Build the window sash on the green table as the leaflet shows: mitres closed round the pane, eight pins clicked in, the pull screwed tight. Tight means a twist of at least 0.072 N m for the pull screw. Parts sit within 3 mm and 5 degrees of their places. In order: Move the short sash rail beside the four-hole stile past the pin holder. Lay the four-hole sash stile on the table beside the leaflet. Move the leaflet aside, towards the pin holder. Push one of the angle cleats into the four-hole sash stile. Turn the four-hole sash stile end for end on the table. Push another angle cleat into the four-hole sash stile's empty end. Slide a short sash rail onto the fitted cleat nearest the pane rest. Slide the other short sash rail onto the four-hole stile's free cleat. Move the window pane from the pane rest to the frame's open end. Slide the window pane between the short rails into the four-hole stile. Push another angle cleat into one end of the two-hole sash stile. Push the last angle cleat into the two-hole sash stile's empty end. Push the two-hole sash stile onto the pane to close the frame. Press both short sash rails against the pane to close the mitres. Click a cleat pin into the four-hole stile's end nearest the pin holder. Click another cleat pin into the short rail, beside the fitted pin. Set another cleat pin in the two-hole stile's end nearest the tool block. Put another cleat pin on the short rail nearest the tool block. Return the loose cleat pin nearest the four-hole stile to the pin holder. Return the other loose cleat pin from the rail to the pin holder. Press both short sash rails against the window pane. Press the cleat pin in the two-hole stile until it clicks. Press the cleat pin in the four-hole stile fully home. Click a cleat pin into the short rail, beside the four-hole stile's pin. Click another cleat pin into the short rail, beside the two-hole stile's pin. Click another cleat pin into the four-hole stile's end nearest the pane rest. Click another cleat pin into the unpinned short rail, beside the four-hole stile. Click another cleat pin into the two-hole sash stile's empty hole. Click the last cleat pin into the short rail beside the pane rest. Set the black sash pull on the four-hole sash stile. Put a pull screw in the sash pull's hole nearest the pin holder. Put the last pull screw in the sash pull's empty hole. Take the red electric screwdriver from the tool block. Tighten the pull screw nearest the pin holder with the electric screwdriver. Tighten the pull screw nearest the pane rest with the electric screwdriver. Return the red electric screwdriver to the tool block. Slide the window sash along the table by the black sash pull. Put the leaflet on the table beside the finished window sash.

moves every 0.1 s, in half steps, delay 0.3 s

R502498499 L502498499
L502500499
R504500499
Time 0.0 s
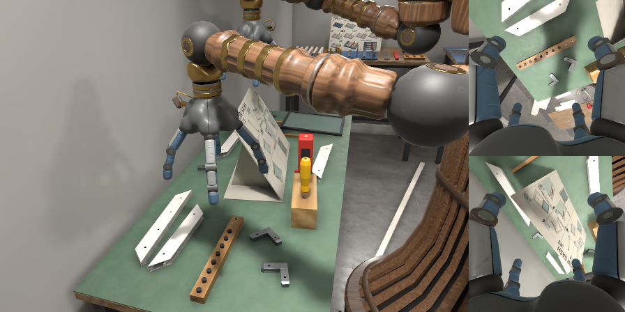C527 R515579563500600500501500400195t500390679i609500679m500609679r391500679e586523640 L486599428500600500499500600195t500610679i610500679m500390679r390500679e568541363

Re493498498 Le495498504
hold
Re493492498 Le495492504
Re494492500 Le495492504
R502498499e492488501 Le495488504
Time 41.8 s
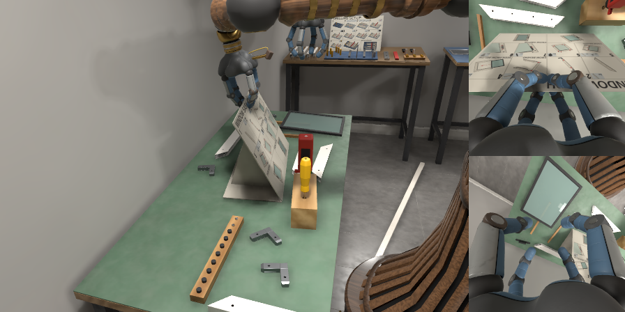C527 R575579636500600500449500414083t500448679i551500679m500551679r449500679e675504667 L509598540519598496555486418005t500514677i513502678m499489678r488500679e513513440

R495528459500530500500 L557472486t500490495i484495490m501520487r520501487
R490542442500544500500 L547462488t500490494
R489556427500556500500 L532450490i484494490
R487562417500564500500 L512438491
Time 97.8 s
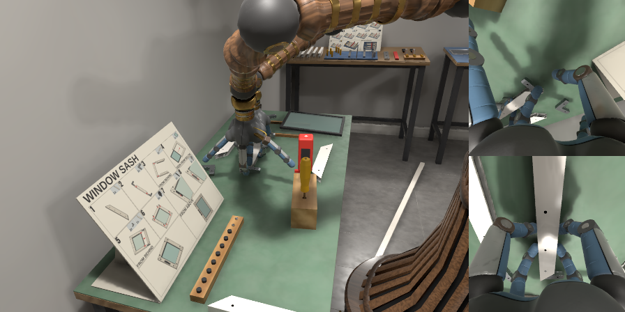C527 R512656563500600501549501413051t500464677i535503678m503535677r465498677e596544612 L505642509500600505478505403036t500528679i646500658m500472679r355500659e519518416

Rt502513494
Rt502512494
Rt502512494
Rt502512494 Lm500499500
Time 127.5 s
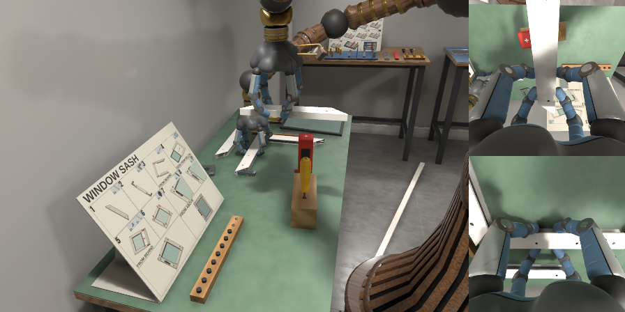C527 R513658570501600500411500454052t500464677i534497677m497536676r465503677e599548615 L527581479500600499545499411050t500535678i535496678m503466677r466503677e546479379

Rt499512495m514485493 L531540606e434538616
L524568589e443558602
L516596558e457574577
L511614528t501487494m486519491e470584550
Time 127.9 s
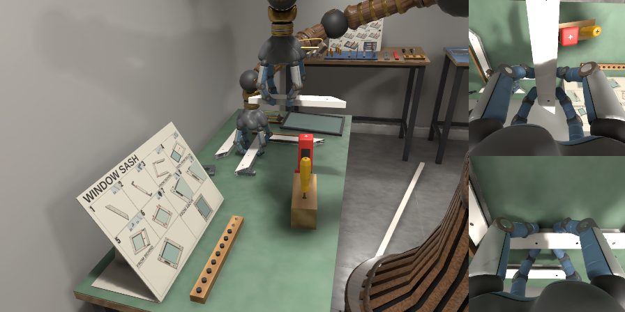C527 R513658570500600500411500454052t500464677i534497677m497536677r465503677e599548615 L534584506500600499546500411050t500535678i535496678m503466678r466503677e528480405

L506622510e479588528
L504622500e486588518
L503624497e491592514
L501624497e496594517
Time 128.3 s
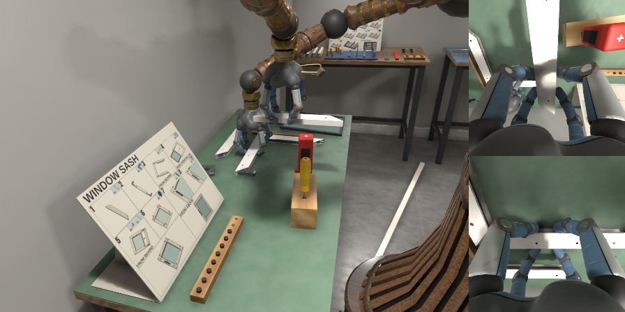C527 R513658570500600500411500454052t500464677i534497677m498536677r465503677e599548615 L537607518500600499546499411050t500535678i535496678m503466678r466503677e518495423

L502616499e499586520
L503606497e502576516
L503582497e504558509
L503554497
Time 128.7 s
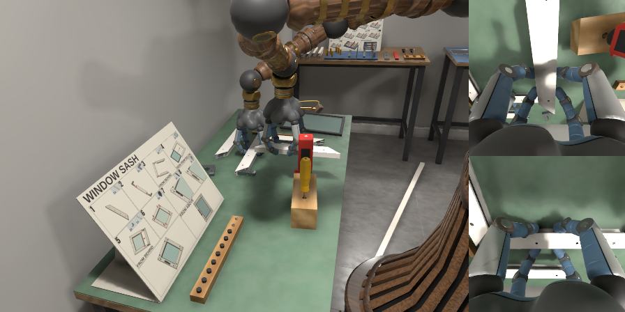C527 R513658570500600500411500454052t500464677i534497677m498536677r465503677e599548615 L537635518500600500546500411050t500535678i535496678m503466678r466503677e516514428

L501524497
L502506499
hold
hold
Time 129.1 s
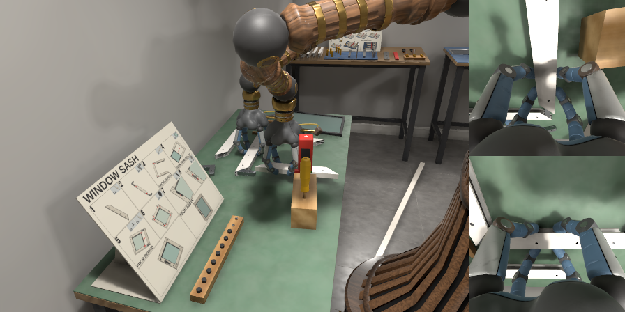C527 R513658570500600500411500454052t500464677i534497677m498536677r465503677e599548615 L537651518500600500546500411050t500535678i535496678m503466678r466503677e516527430

hold
R506500500500502500500
R509500501500504500500
R509500501500504500500
R509500501
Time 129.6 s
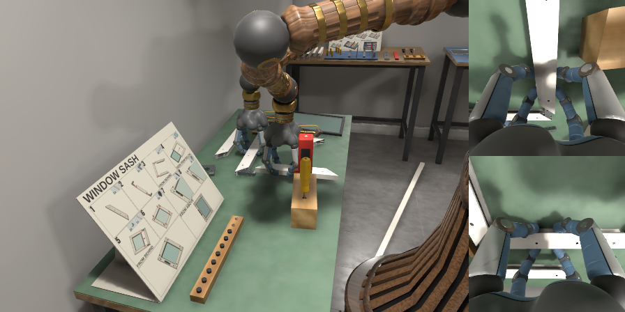C527 R513658570500600500411500454052t500464677i534497677m498536677r465503677e599548615 L537651518500600500546500411050t500535678i535496678m503466678r466503677e516528430

R509500501500502500500
hold
hold
hold
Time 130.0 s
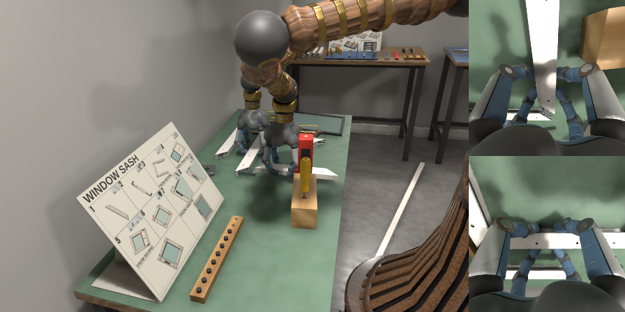C527 R514658570500600500410500456051t500464677i534497677m498536677r465503677e600548616 L537651518500600500546500411050t500535678i535496678m503466678r466503677e516528430

L502514499500504500500
L500530500500508500500
L496530501
L493520503500502500500
Rt499512495 L489508504
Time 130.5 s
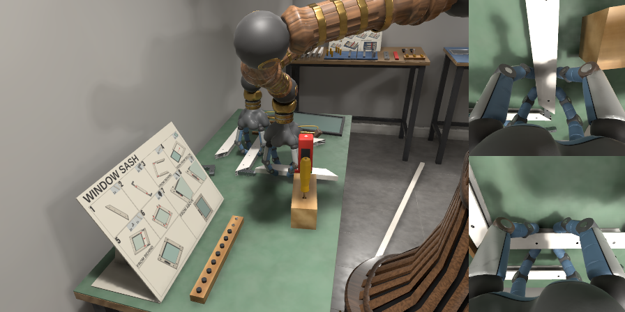C527 R514658570500600500410500456051t500465677i534497677m498536677r465503677e600548616 L537653518500600500545500411050t500535678i535496678m503466678r466503677e516529430

L487500505t501487494
L485498506t501487494
L483498507t501486494
Rt499512495 L484498508t501486494e496494512
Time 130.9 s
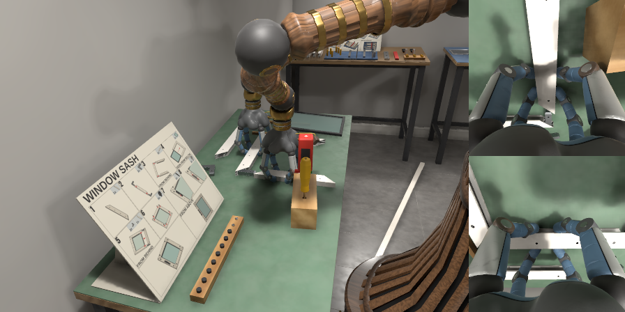C527 R514658570500600500410500456051t500465677i534497677m498536677r465503677e600548616 L535658518500600500542500409050t500535678i535496678m503466678r466503677e517532431

Rt499512495 L481498507t501486494
Rt499512495 L478498509t501487494
Rt499512494 L474498510t501486494
L472498511t501486494
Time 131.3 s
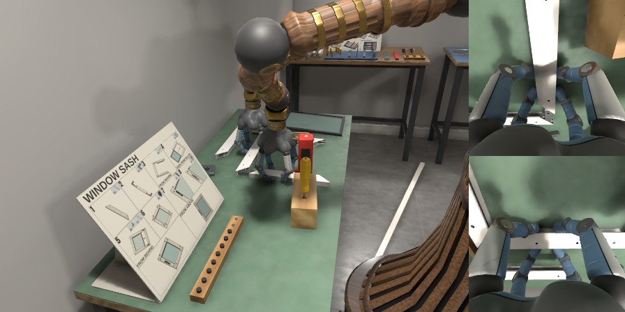C527 R514658570500600500410500456051t500465677i534497677m498536677r465503677e600548616 L531658519500600500543500410050t500535678i535496678m503466678r466503677e516531433

L474498510t501486494
L476498509t501486494
L480498508t501486494
L483498507t501486494
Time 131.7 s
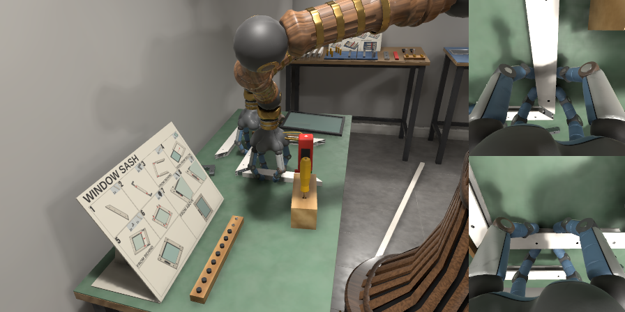C527 R514658570500600500410500456051t500464677i534497677m498536677r465503677e600549616 L524658521500600500542500409050t500535678i535496678m503466678r466503677e516531434

L490498506t501486494e498498516
L495498504t501486494
Lt501486494
Rt499512495 Lt501486494
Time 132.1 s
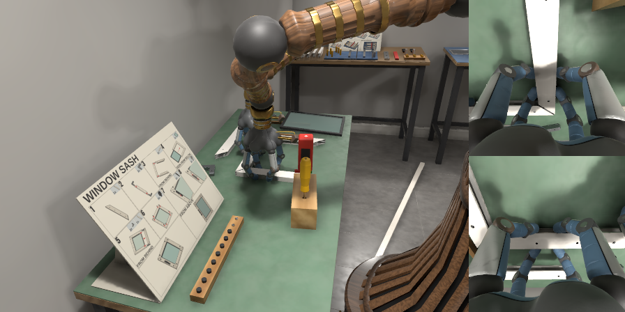C527 R514658570500600500410500456051t500465677i534497677m498536677r465503677e600549616 L519658523500600500542500409050t500535678i535496678m503466678r466503677e516531435

Rt499512495 Lt501486494
Rt499509496i487505495m505488495r513495495 Lt501490495i484507493m495515493r511496496
Rt500503499i496504499m504496499r504496499 Lt500496499i495504498m496505498r504497499
Rt500499500i501500500m500501500r499500500 Lt500501500i501500500m500499500r499500500
Rt500499500i502500500m501501500 Lt500501500i501500500
Rt500498500i502500500m501502500r498499500 Lt500502500i502501500m500498500r498499500
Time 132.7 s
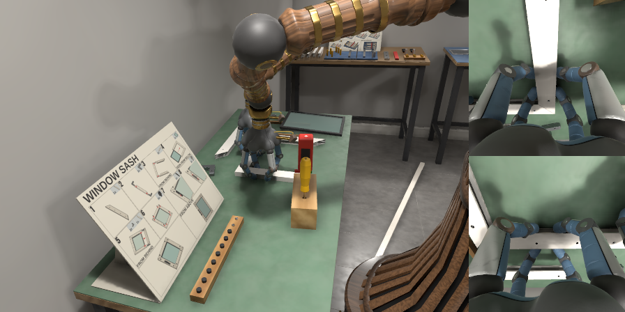C527 R514658570500600500410500456052t500464677i534497677m498536677r465503677e600548616 L518658523500600500543500409050t500535678i535496678m503466678r466503677e516530436

Rt500497500i503500500m501503500r498499500 Lt500502500i502501500m499498500r497499500
Rt500493501i508501501m502507501r493498501 Lt500506500i507502500m499493500r493498500
Rt500485501i517503501m503515501r485496501 Lt500514501i514504501m498485501r485497501
Rt500483502i519504502m503517502r482496502 Lt500517500i517505500m497482500
Rt500485501i517503501m503516502r484496502 L502500499t500514500i515504500m497487500r491498501
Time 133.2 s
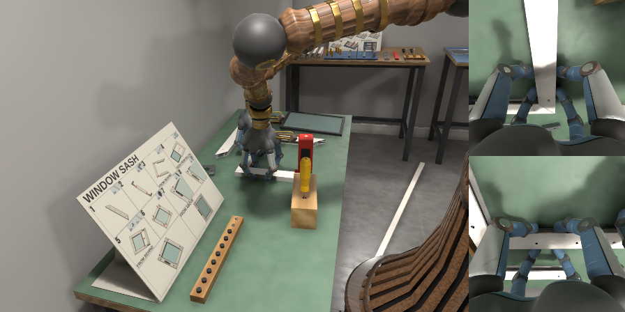C527 R514658570500600500410500456056t500462677i536497677m497538677r463504677e600548616 L518658524500600500543500409055t500537678i537495678m503463678r463504677e516530436

Rt500491501i512502501m502512502r488497502 Lt500506500i508502500m498493500
Rt500498500i504501500m501505501r495499501 Lt500498501i500500501m499499501r498499501
Rt500505499i493500499m500495499r505500499 Li496499501r497499501
Rt500512498i482499497m499484497r516501497 Lt500499500i498499500m500501500r501499500
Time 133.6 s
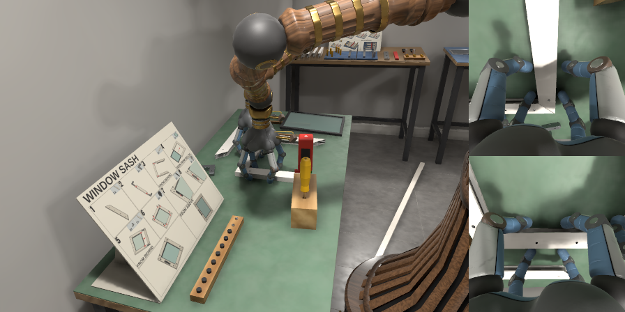C527 R514658570500600500410500456087t500445679i553500678m500552678r448500678e600548616 L518658523500600500542500409088t500554678i554500678m500447678r450501678e516530436

Rt500517496i475499494m499476494r524501494 Lt500493498i488499498m501512498r510500498
R502500499t500515496i480499494m500479494r521501494 Lt500487496i481499495m501520495r519500495
R502494499t500495502i510500503m500510503r489500503 Lt500487497i482500495m500519495r517500495
R503474501t500489504i516502505m501518505r481499505 Lt500505502i507500502m500493502r490500502
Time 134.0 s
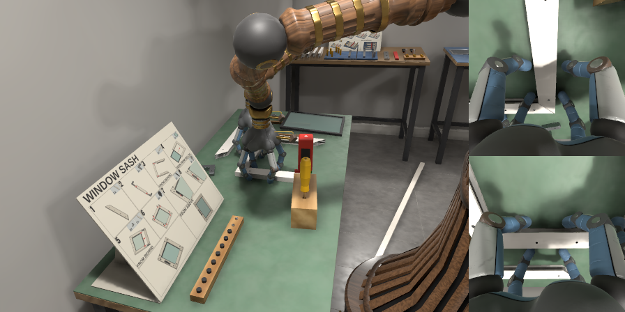C527 R514658570500600500410500456083t500447678i550501677m500550677r450499677e600548616 L518658523500600500542500409088t500553679i554501679m499446679r449500679e516530436

R506454500501502502500t500488504i517503505m501520505r479499505 Li514501504m499485504r484499504
R520448492501514504500t500497501i507501502m500507502r493500502 Lt500510503i517501504m499483504r482498504
R537456485500528506500i500500499m500499500r501500500 Lt500506501i507500501m500494501r494500501
R567476489501544508500i497499499e553532548 Lt500504501i504500501m500499500
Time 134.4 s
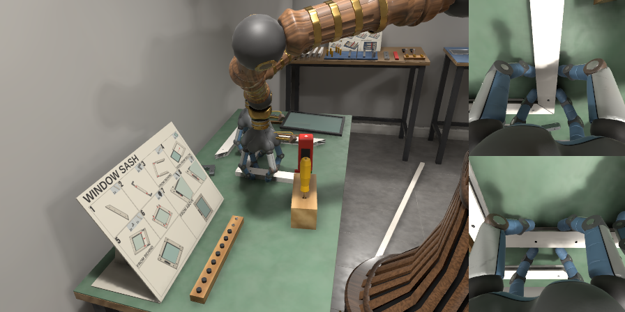C527 R514656570500600500410500456076t500451678i548500678m500546678r453500678e600548617 L518658523500600500543500410062t500542676i540500676m501461676r461501676e516530436

R592494499500558511500e586578555 Lt500501500m500502500
R605496506499566513500t500501500e596578555
R609488511497570514500e598556554 Lt500499500m500502500
R615484513495572515500e603550550 L504490499i501499501
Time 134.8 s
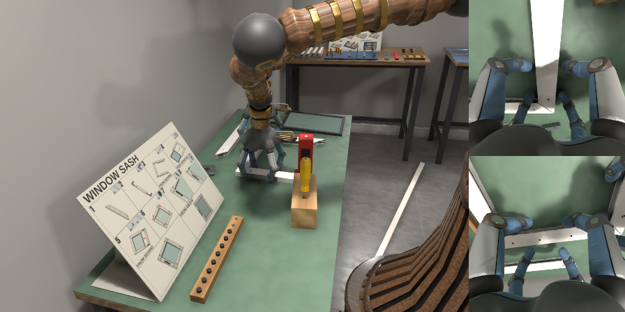C527 R522647568496600502403496476085t500448679i553500679m500553679r447500679e607547626 L518658523500600500542500409087t500553679i553500679m500446679r448500679e516530436

R619484514492572514500e614556544 L502468499r500500501
R624484514492572514500e622560532 L502446510498508501500i498500500r501500500
R624486516491570516500e630562520 L505432528497518499500
R615488513491564516500e628560510 L508442559498536494500i498500499
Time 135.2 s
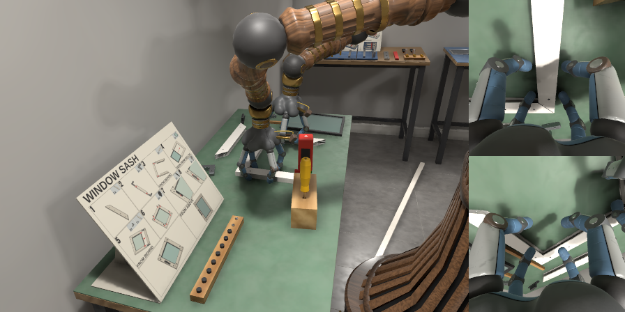C527 R545645570485599504405484528084t500448679i552500679m500552679r448500679e630561639 L519657523500600500542500409085t500552679i554500679m500448679r447500679e516530435

R602492509491554514500e615552498 L510468593498558490500
R580498507493542509500e594540493 L513486615498572490500
R558500505494530507500e567526491 L513492622500576489500
R535500501497518503500 L513490622502576489500
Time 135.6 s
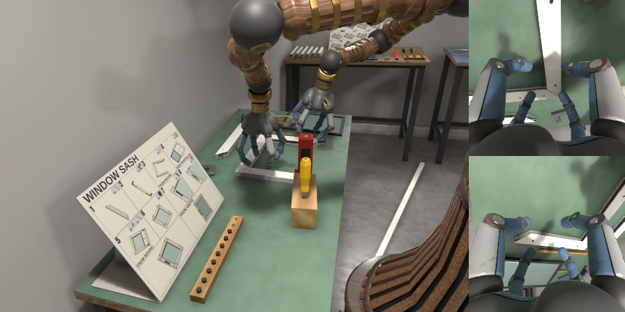C527 R571641573475596507435478573084t500449679i552500679m500552679r448500679e660575644 L519645530502600499528499404084t500552679i552500679m500449679r448500679e514521440

R516500498 L514490619504576488500
L513490617506576489500e525528615
L513492615508574488500e533528618
L512492609508568488500e540530607
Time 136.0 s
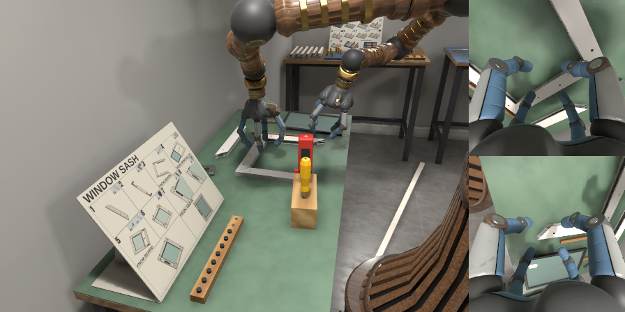C527 R584641575470595509457478587084t500449679i552500679m500552679r448500679e677581643 L522642556510599496471499404084t500552679i552500679m500449679r448500679e514524466

L513492594509560490500e541528594
L509494572508548493500e538520575
L506496547507532495500
L504496526506518498500
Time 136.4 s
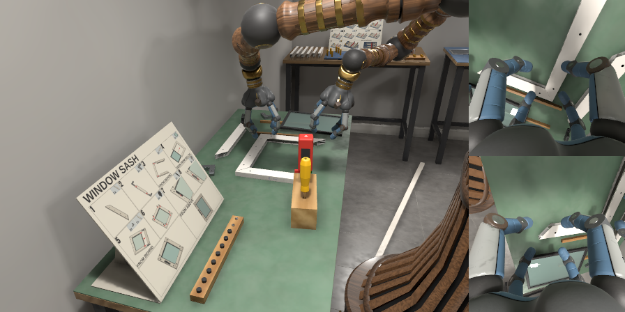C527 R584641575471595510457478588084t500449679i552500679m500552679r448500679e676581643 L525640582517598493425508435084t500552679i552500679m500449679r448500679e521531491

L501496508503508501500
hold
hold
hold
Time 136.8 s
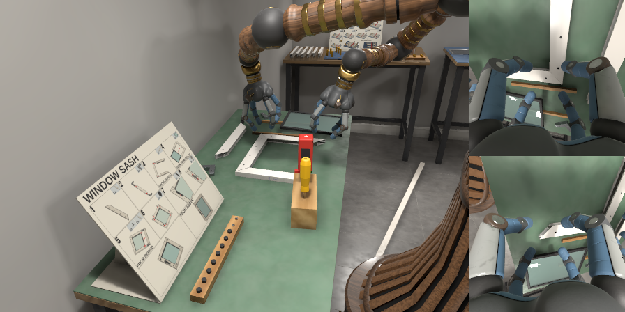C527 R585641575471595509457478588084t500449679i552500679m500552679r448500679e676581643 L527639595520598492411515458084t500552679i552500679m500449679r448500679e527534503

hold
hold
R501500497 L500498494
hold
R499500496
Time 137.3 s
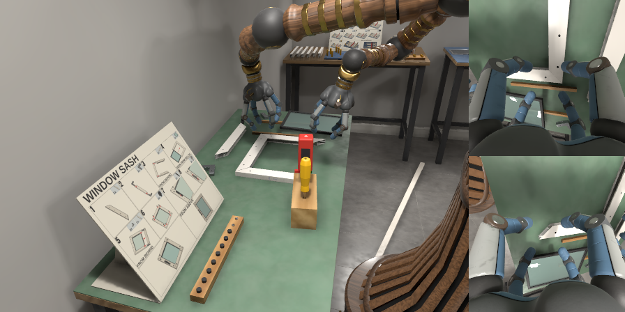C527 R585641575471595509457478588084t500449679i552500679m500552679r448500679e676581643 L527639595519598492410514459084t500552679i552500679m500449679r448500679e528534504

hold
hold
hold
B500494500
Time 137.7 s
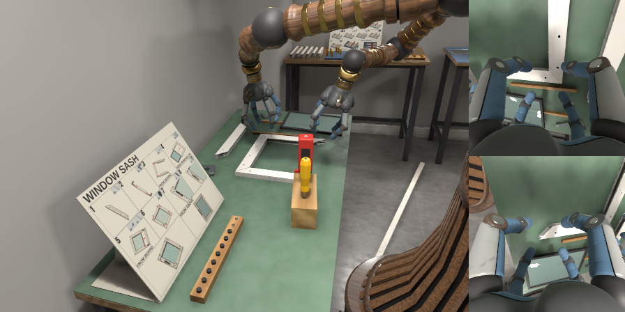C527 R584641575471595509457478588084t500449679i552500679m500552679r448500679e676581643 L526639595519598492410514459084t500552679i552500679m500449679r448500679e527534503

B500484500
B500473500
B499464500
R507500506 B499456500
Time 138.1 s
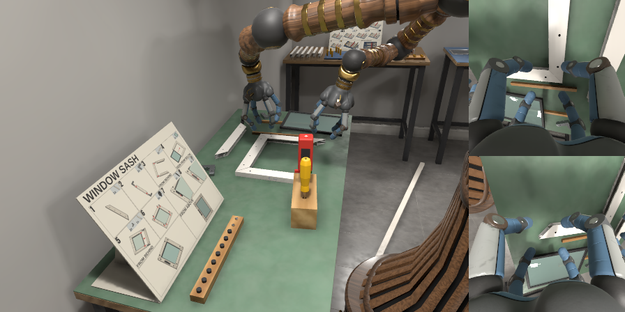C527 R585641576471595510457478587084t500449679i552500679m500552679r448500679e677581644 L527639596520598492410515459084t500552679i552500679m500449679r448500679e528534504

B499449499
B499445500
L499500498 B499444500
B499446500
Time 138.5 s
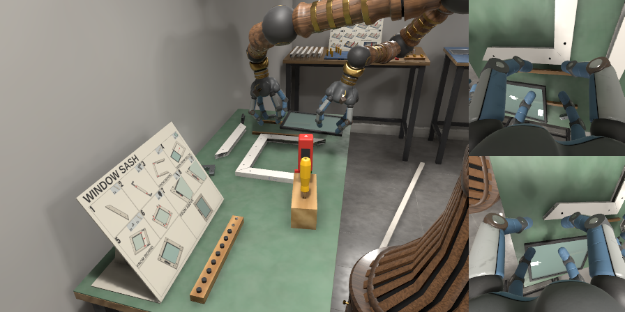C527 R594641591471595510457478587084t500449679i552500679m500552679r448500679e685581657 L536639611519598492410515459084t500552679i552500679m500449679r448500679e536534517

B499449500
B500453500
B500460500
B499469500
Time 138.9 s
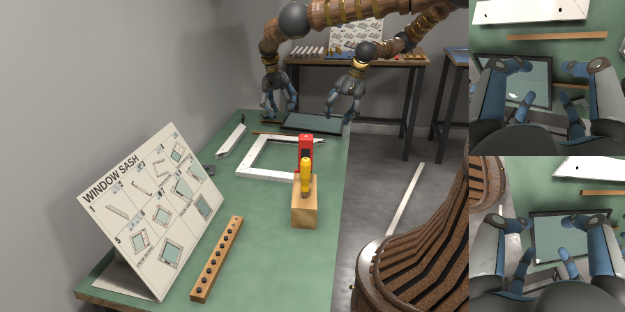C527 R608641612471595509457478588084t500449679i552500679m500552679r448500679e698581677 L549640632519598492410514458084t500552679i552500679m500449679r448500679e549534538

B499479499
B500490499
hold
hold
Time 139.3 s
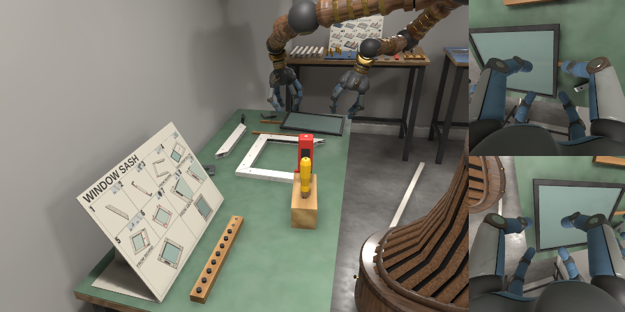C527 R616641626471595509457478588084t500449679i552500679m500552679r448500679e707581692 L558640646519598491410514459084t500552679i552500679m500449679r448500679e558534553

L501498497
hold
hold
hold
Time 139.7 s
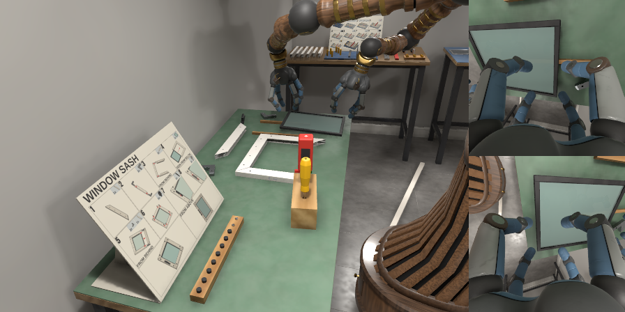C527 R616641626471595510457478588084t500449679i552500679m500552679r448500679e708581694 L558640646519598492410514459084t500552679i552500679m500449679r448500679e559534555

hold
hold
L482498481503500501500
L460498469504500500500
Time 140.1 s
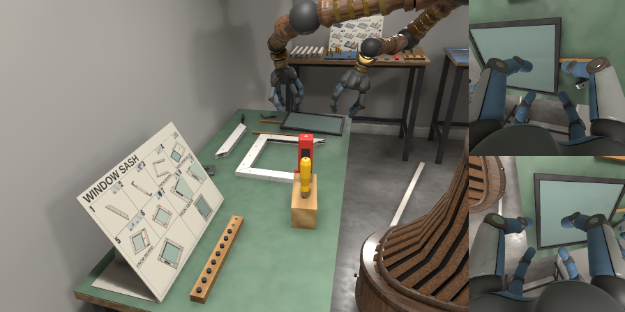C527 R617641627471595509457478588084t500449679i552500679m500552679r448500679e709581695 L559639647519598492410514459084t500552679i552500679m500449679r448500679e560534555

L437498454506498500500
L421500441507498502500e477502447
L409500433509500501500e477500440
R499498496500498500500 L406500430509500501500e480504439
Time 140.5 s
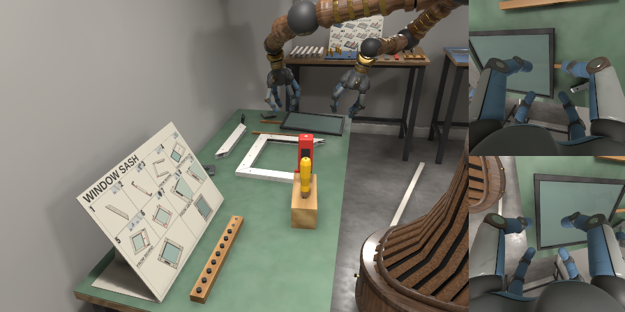C527 R617641627471595509457478588084t500449679i552500679m500552679r448500679e709581695 L552639643519598494410515459084t500552679i552500679m500449679r448500679e558534551

R483498489501488497500 L405500423510498503500e481504435
R464500480500476496500 L410500419510498503500e484506431
R442500467500460494500 L419502409510498503500e485508422
R421500458499446492500 L431502400510498503500e485506413
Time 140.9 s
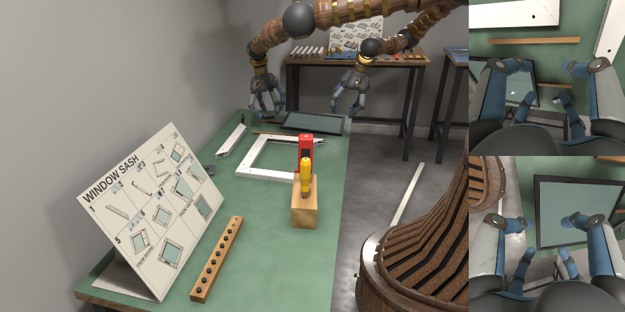C527 R616641626471595509455478587084t500449679i552500679m500552679r448500679e709581695 L532640628518598500410517459084t500552679i552500679m500449679r448500679e552534537

R405498449499434492500 L443500393510498503500e488506408
R394498443498426494500 L454500389507498502500e496508403
R389498442495424498500 L465502385509498501500e500506397
R389498442492424501500 L474500384509498501500e506504395
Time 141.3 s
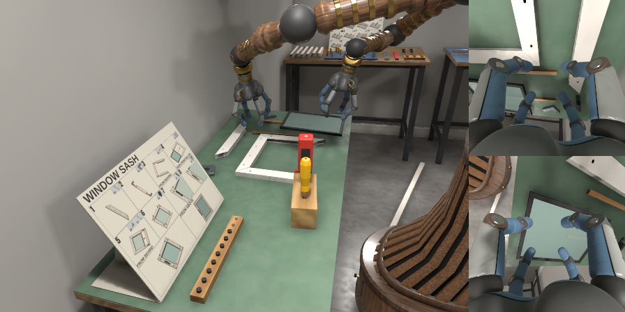C527 R601642618475597500427482566084t500449679i552500679m500552679r448500679e692576695 L515640608516598508410518459084t500552679i552500679m500449679r448500679e548534518

R393498445491426506500 L483500386507500502500e512502399
R398498448490430508500 L491500390507500502500e518506403
R407498455491436510500 L504500389509498501500e524508398
R417498459491442510500 L515500385509498501500e534506390
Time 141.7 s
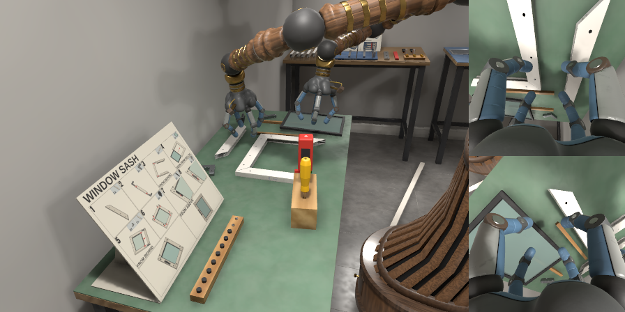C527 R577642605483597484402485515084t500449679i552500679m500552679r448500679e665564691 L507641583515598515411520460084t500552679i552500679m500449679r448500679e548534492

R436498469491456510500 L529500383509498501500e542506389
R458500480493470509500 L542500387509498501500e551508390
R479500491496484506500 L550498392509500501500e557504394
L555498395509500501500e562504401
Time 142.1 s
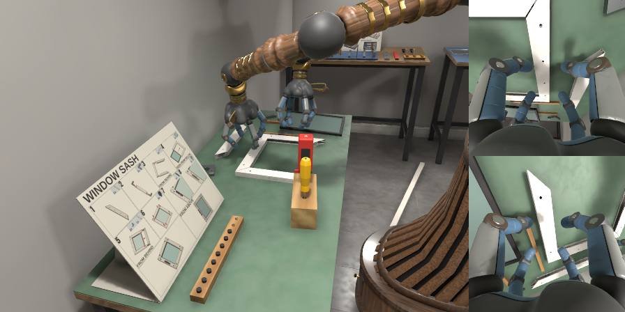C527 R557642594489595472407480470084t500449679i552500679m500552679r448500679e647557680 L508642558513597521411521460084t500552679i552500679m500449679r448500679e554534467

L556500401508500499500e569506406
L552500409506498500500e567508420
R503498501501500502500 L540502426504498500500e556504439
L527500449504500499500e536504465
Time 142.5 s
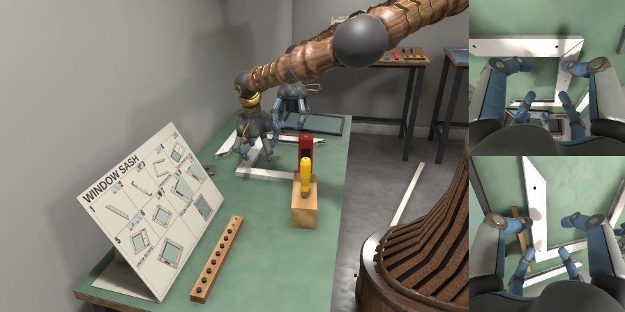C527 R552642592489594468411477461084t500449679i552500679m500552679r448500679e643557676 L518642534512595528411523461084t500552679i552500679m500449679r448500679e568534440

L515498473e518506485
L508498493e502504499
L503498501500500500500e497502503
L503498501e497502503
